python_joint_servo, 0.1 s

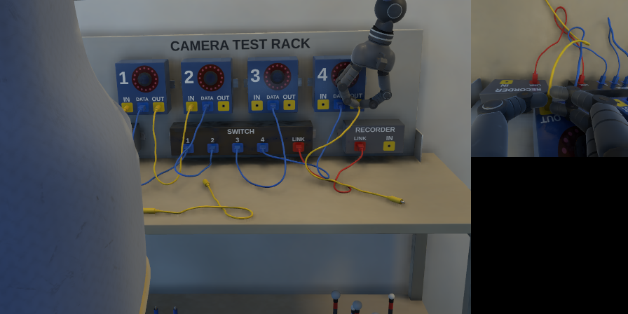R joints 95 52 -108 48 -72 26 4, 920 -692 972, 16 24 -96, 6 97 25, 3, tips 0 -15 160, 15 9 160, -15 11 162. Torso joints 748. Camera -500 -284 1294, 95 -5 -30, -6 -100 -3
arm.servo_j([1.661, 0.901, -1.889, 0.831, -1.262, 0.448, 0.066])
arm.gripper.move(0.003)
arm.move_thumb(0.000, -0.015, 0.160)
arm.move_index(0.015, 0.009, 0.160)
arm.move_middle(-0.015, 0.011, 0.162)
torso.move(0.748)

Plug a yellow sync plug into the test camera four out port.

arm.servo_j([1.663, 0.905, -1.886, 0.839, -1.273, 0.446, 0.077])
arm.gripper.move(0.000)
arm.move_thumb(0.000, 0.005, 0.146)
arm.move_index(0.015, -0.005, 0.151)
arm.move_middle(-0.015, -0.007, 0.150)
